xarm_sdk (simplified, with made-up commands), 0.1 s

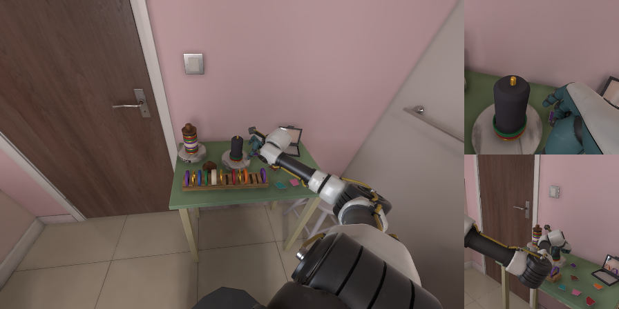R 509 -574 116, 38 21 -90, 67 -73 11, 56, tips 14 -2 124, 15 95 125, 6 44 74, -10 40 66, -21 40 59. Head -41 38. Camera 89 -63 650, 55 -52 -66, -66 -75 4
arm.set_servo_cartesian([509.5, -573.9, 116.0, 173.0, -25.1, 45.4])
arm.set_gripper_position(497)
arm.move_thumb(14.5, -1.5, 124.5)
arm.move_index(14.7, 95.4, 125.5)
arm.move_middle(6.1, 43.7, 74.1)
arm.move_ring(-9.8, 40.0, 66.0)
arm.move_little(-21.1, 39.5, 59.1)
head.move(-41.3, 37.9)

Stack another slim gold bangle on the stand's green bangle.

arm.set_servo_cartesian([496.9, -553.7, 119.3, 171.4, -14.7, 46.0])
arm.set_gripper_position(503)
arm.move_thumb(14.5, -1.6, 124.5)
arm.move_index(14.7, 95.5, 125.4)
arm.move_middle(6.1, 43.7, 74.2)
arm.move_ring(-9.9, 39.7, 66.0)
arm.move_little(-21.6, 39.6, 58.4)
